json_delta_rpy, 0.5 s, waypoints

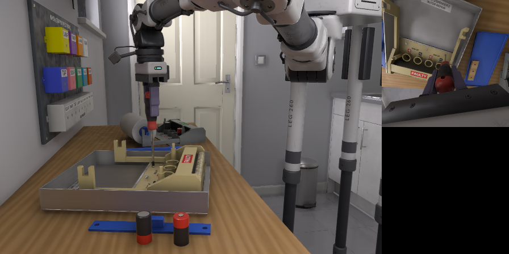R 585 -186 172, -1 0 -100, -2 -100 0, 31. Base. Camera 861 564 278, -45 -87 -19, -89 46 -1

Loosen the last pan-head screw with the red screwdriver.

{"arm": {"position": {"x": 0.8, "y": -1.2, "z": 0.1}, "rotation": {"roll": 0.8, "pitch": -0.3, "yaw": 66.8}, "grip": 0.19}, "base": {"forward": -0.1, "left": -0.3, "turn_left": 0.0}}
